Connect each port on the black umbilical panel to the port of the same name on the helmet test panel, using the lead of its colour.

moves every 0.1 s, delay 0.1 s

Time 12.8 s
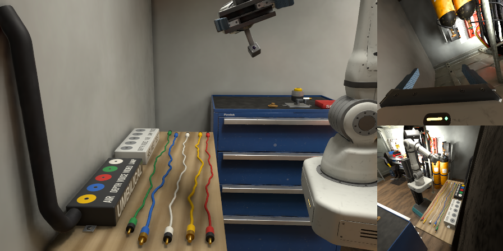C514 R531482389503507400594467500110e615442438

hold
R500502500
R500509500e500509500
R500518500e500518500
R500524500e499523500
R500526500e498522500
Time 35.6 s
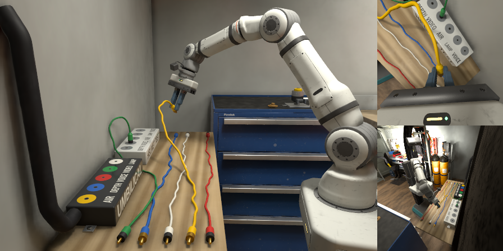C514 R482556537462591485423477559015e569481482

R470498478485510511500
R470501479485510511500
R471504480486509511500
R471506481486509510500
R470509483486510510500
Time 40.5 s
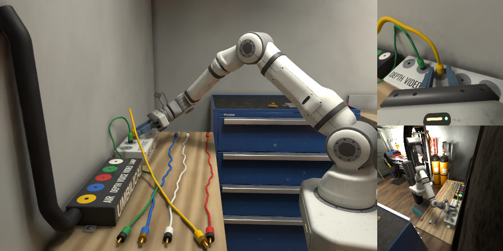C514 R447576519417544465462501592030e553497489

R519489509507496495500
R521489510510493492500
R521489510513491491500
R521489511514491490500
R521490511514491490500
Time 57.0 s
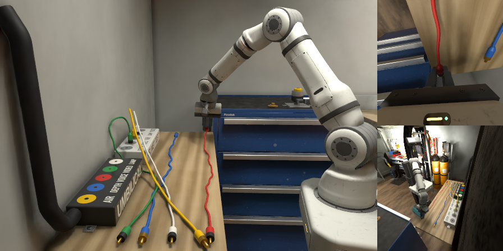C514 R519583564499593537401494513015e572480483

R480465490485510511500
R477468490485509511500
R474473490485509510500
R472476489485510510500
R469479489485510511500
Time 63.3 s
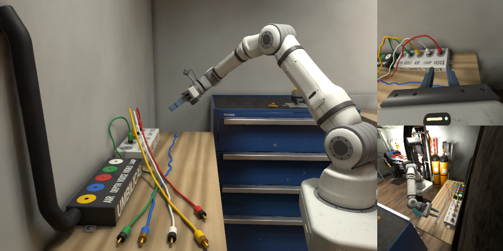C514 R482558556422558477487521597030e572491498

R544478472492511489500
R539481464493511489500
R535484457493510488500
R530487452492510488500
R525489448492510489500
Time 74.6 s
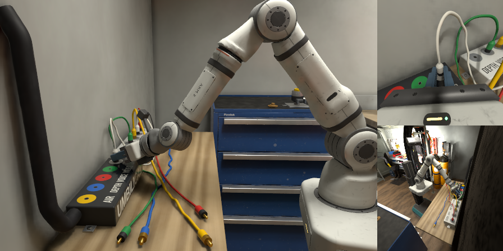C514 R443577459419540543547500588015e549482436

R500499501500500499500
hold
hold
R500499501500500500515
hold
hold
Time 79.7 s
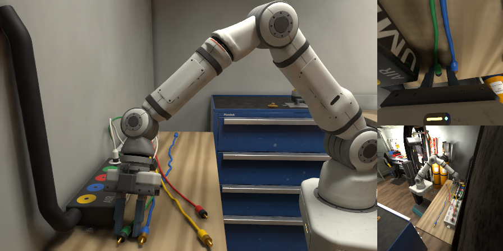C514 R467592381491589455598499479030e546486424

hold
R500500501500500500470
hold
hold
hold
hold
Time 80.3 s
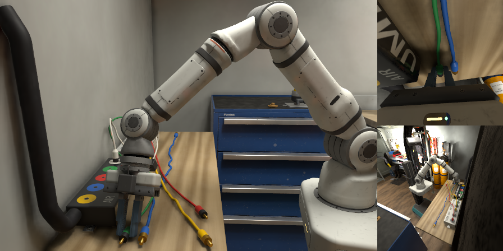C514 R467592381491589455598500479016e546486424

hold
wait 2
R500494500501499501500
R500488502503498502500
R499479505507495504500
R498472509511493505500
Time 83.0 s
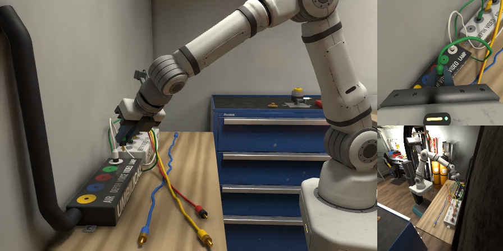C514 R454556434442573536569520570015e569470429

R484513520515490507500
R483516517515490507500
R482518512515490507500
R482518508515490507500
R485515505512492506500
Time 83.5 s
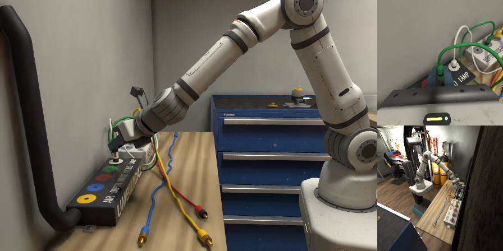C514 R446564443427554542553506585015e561474430

R489511502508494504500
hold
R499501500501499501500
hold
hold
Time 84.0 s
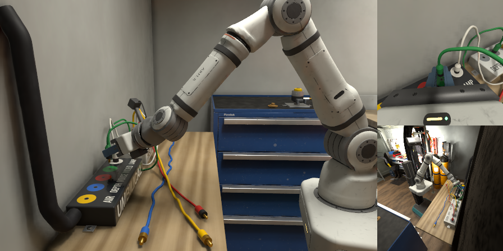C514 R442568444421545542547500588015e555478430

R500505501501500501500
R501509501501500502500
R501511500501500502500
R500509499
R500508500
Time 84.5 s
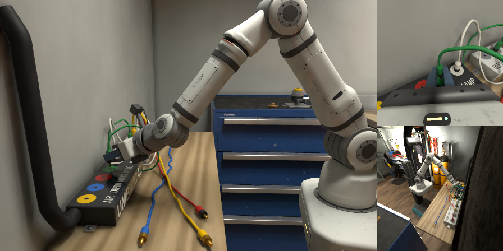C514 R442572444420543542547500588015e553479429

R500508500
R500511500
R500516501499500499500
R499520501499500497500
R499523501498500496500
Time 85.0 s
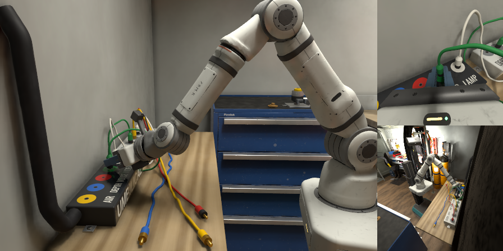C514 R442575444420542542547501588015e550482429

R499522501
hold
R500512501499500497500
R500505501499500498500
R500502500
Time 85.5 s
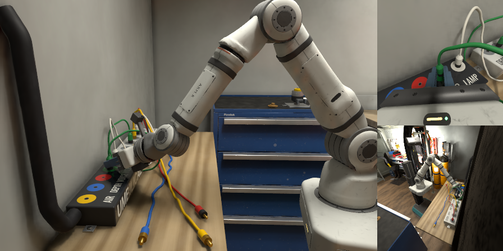C514 R442576444420542542547500588015e549482429

R500499500500500499500
hold
hold
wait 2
R500499500500500500515
hold
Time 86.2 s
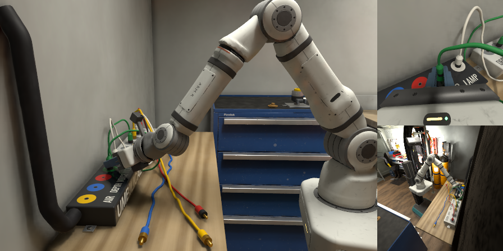C514 R442576444420543542547500588015e550482429

hold
hold
hold
hold
R503499499
R506497497
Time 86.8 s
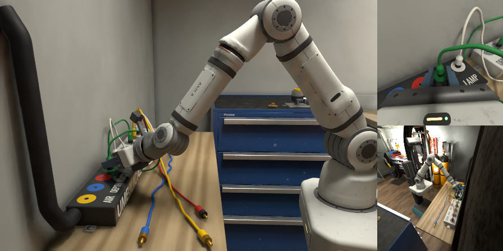C514 R442576444420543542547500588030e550482429

R512493494498501498500
R517490491495502496500
R522488489492503493500
R524488489490505489500
R524488488488506487500
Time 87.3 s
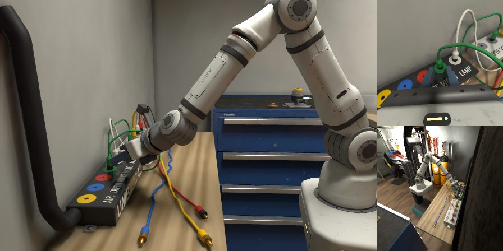C514 R450572440425552541550504587030e557477428

R524489487486506487500
R526491487486506488500
R526492487486506487500
R526494486486506487500
R526496486486506487500
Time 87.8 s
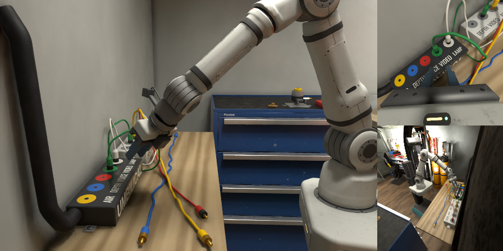C514 R463567433444577532561511579030e570470430

R527497486487505487500
R527498487487505486500
R526499487486506486500
R526501486486506487500
R527502485486506487500
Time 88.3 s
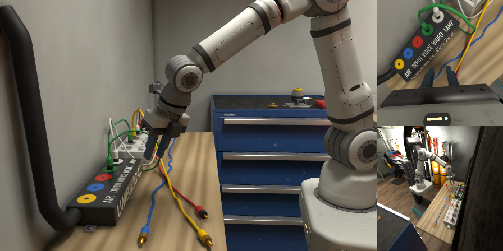C514 R477565426467593515571514569030e577467432

R527502485487506487500
R526504486487506487500
R525507486486506487500
R525509486486506487500
R524511485487506486500
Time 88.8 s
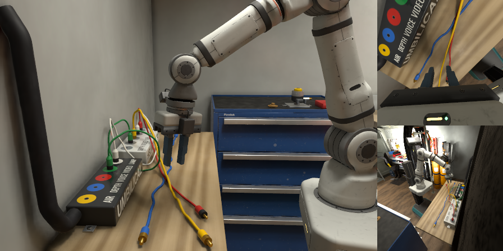C514 R491568418490599493581512558030e578466433

R522513485487506486500
R520516486486506487500
R518518487486505488500
R515520488487505488500
R510519490489505489500
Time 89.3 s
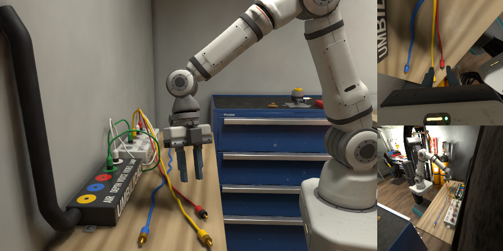C514 R502576411511595469588505547030e573468435

R506515493492504492500
R504509496495502495500
R502504498
hold
hold
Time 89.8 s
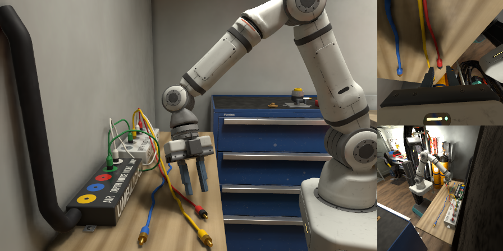C514 R505582408520589459590499543030e566472436

hold
R501506497
R503513494
R504519490
R505521490
R504517492
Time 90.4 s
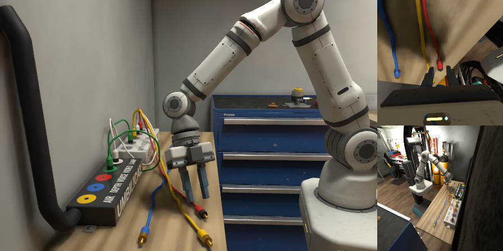C514 R505586406520589459590500543030e563473435

R502511495
R501505498
hold
hold
R501500500500500500470
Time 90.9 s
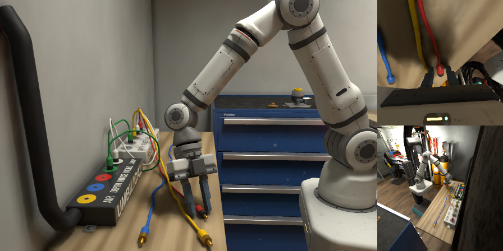C514 R506592403520589459590500543030e561474433

hold
hold
R500499500
hold
hold
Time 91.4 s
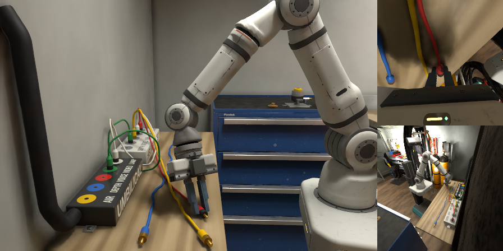C514 R507592403520589459590500543016e561474433

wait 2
R499494501501500502500
R499487502503499503500
R498476504506497506500
R494466506510495509500
R490461509512494512500
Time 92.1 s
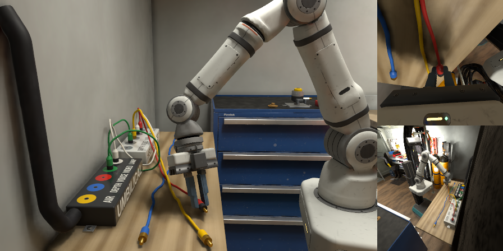C514 R506586404516592463590502544016e566471433

R486461511513494513500
R482464513514494513500
R478467513514494513500
R474471514514494513500
R472475515514494513500
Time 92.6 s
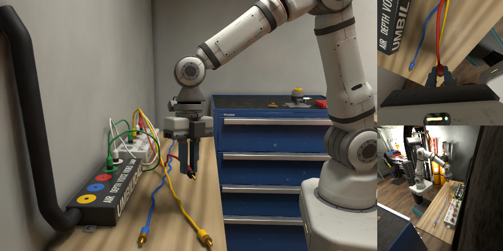C514 R498567410497599487583510555016e581465433

R470479516514494513500
R468482515514494513500
R467487514514494513500
R466491514514494514500
R466494514514494514500
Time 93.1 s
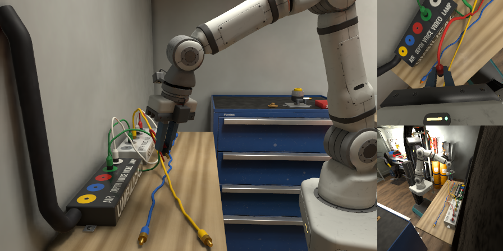C514 R482556418474596511573513567016e581465431

R466496513513494514500
R466500512514494513500
R467503512514494513500
R468507511514494513500
R468510510514494514500
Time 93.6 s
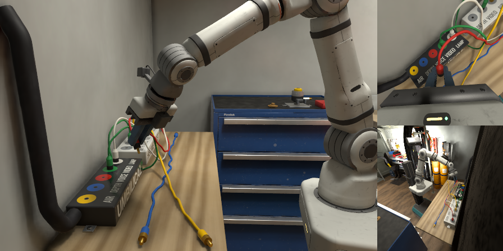C514 R464555425450582529562511577016e575468429

R469514509514494514500
R470517507514494513500
R472519506513494513500
R475521505513494512500
R481518503510495510500
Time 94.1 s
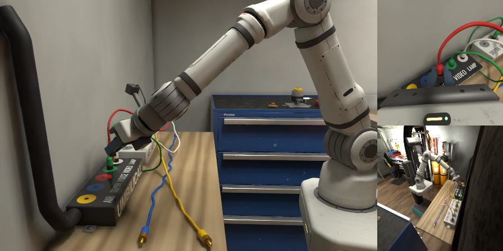C514 R447562429429558540551504586016e562474425

R488513501507497507500
R494506500504498504500
hold
R500500501500500500500
R501499501
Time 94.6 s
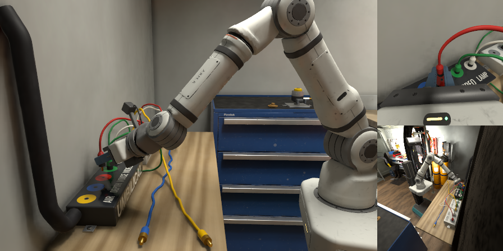C514 R441568429421545541546500589016e554480423

hold
hold
hold
hold
R500506500501500501500
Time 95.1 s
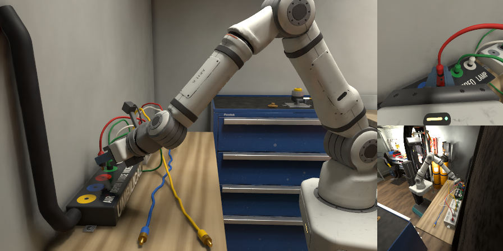C514 R441568430421545542547500589016e554479423

R500511500501500503500
R500512500
R501509500
R501508501
R500509501
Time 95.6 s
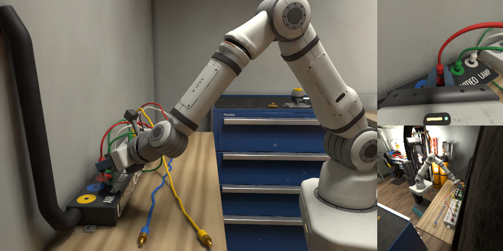C514 R441572430420543542546500589016e552482422

R500511500
R500514500500500499500
R499520501499500497500
R499523501499500496500
R499522501
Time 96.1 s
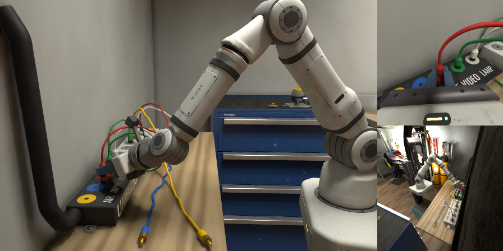C514 R441576430420542542547501588016e549484422

R500519501
R500512501499500496500
R500505500499500497500
R500502500499500498500
R500500500
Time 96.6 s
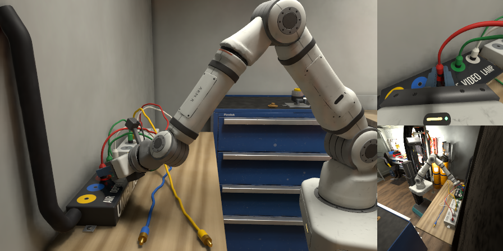C514 R441576430419542542546500589016e549484421

R500499500500500499500
hold
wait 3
R500499500500500500514
hold
hold
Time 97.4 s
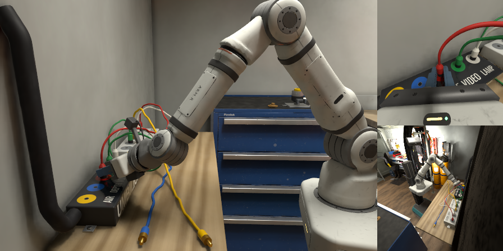C514 R441576430420543542547500589016e549484422

hold
hold
hold
R503499499
R507497497
R511494494498501499500
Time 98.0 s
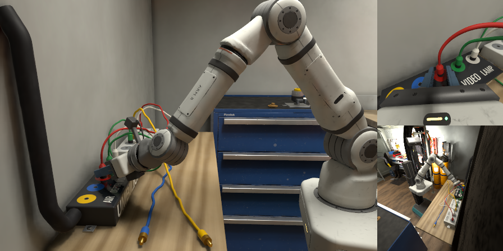C514 R441576430420543542547500589030e550483422

R515491491494503497500
R518489490491506494500
R518489490488508492500
R517490489485509492500
R516491488485509492500
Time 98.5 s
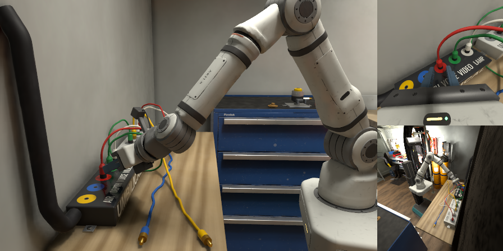C514 R449572425427553542553507584030e558478421

R516491487485509491500
R516492486485509491500
R515493485484510491500
R515495484484510491500
R515496484484509491500
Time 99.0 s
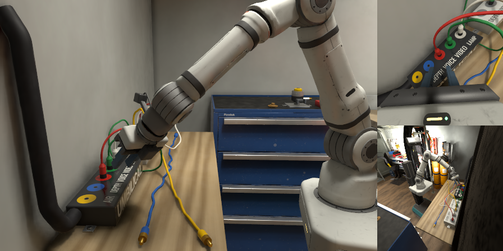C514 R458567418443574535569519570030e565473423

R515497484485509491500
R514497483485509491500
R514499482485509491500
R514500482484509491500
R513501482484510491500
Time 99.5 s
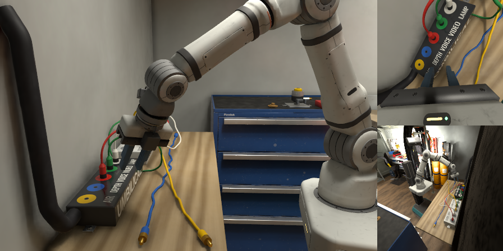C514 R465566409461590520582524552030e567472424

R512503482485510491500
R511505481485509491500
R510506481484509491500
R510508482484509491500
R509511483485509491500
